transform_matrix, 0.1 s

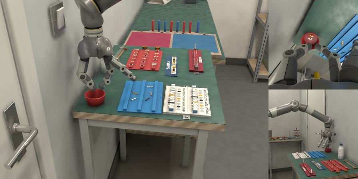R 720 -258 73, 0 1 -100, -94 -34 0, 8, tips 0 -17 176, 30 124 157, 0 14 178, -30 124 157. Base. Camera 636 616 536, -4 -87 -49, -100 5 -1
matrix: 0.344 -0.939 -0.001 0.720 -0.939 -0.344 0.007 -0.258 -0.007 -0.002 -1.000 0.073; gripper: 0.008; thumb: 0.000 -0.017 0.176; index: 0.030 0.124 0.157; middle: 0.000 0.014 0.178; ring: -0.030 0.124 0.157
base: 0.000 0.000 0.000

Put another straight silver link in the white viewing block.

matrix: 0.486 -0.874 -0.013 0.697 -0.873 -0.487 0.023 -0.262 -0.026 0.000 -1.000 0.080; ring: -0.030 0.125 0.157
base: 0.000 0.000 -0.001
